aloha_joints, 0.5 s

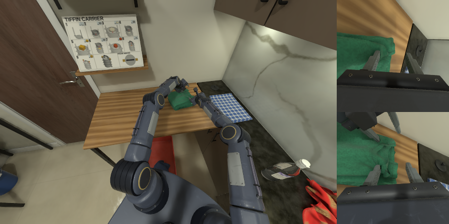R joints -19 91 20 28 -41 14 -28, 779 199 92, 70 51 -50, 71 -56 42, 62. L joints 14 74 9 26 -4 35 38, 839 303 97, 71 -17 -69, 57 -44 69, 62. Torso joints 548. Base. Head 29 49. Camera 44 39 719, 58 32 -75, 48 -88 0
[0.242, 1.292, 0.152, 0.449, -0.069, 0.615, 0.665, 0.57, -0.335, 1.584, 0.351, 0.496, -0.723, 0.238, -0.491, 0.56, 0.548, 0.000, 0.000, 0.000, 0.500, 0.850]

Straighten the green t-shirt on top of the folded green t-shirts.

[0.241, 1.247, 0.148, 0.488, -0.069, 0.621, 0.673, 0.57, -0.351, 1.543, 0.322, 0.531, -0.721, 0.243, -0.453, 0.56, 0.548, 0.000, 0.000, 0.000, 0.502, 0.850]
